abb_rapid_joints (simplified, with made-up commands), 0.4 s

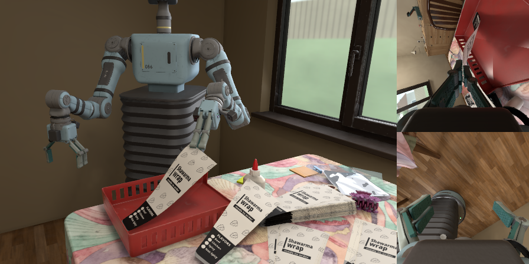R joints 34 0 81 0 -114 0, 454 -212 52, 0 0 -100, 0 -100 0, 120. L joints 10 27 122 22 -72 -78, 505 284 189, 84 -6 -54, -54 3 -84, 2. Torso joints 311. Camera 1290 485 466, -93 -24 -28, -25 97 1
T_ROB_R: MoveAbsJ [33.6,0.0,80.7,0.1,-114.4,0.0], v10, fine, tool0;
T_ROB_R: g_MoveTo 120.0;
T_ROB_L: MoveAbsJ [10.2,26.5,121.9,21.8,-71.9,-78.4], v10, fine, tool0;
T_ROB_L: g_MoveTo 1.5;
Set_torso [310.7];

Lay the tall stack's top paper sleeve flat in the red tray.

T_ROB_R: MoveAbsJ [33.6,0.0,80.7,0.0,-114.3,0.0], v10, fine, tool0;
T_ROB_L: MoveAbsJ [2.8,30.9,117.0,24.3,-67.5,-77.5], v200, fine, tool0;
T_ROB_L: g_MoveTo 0.2;
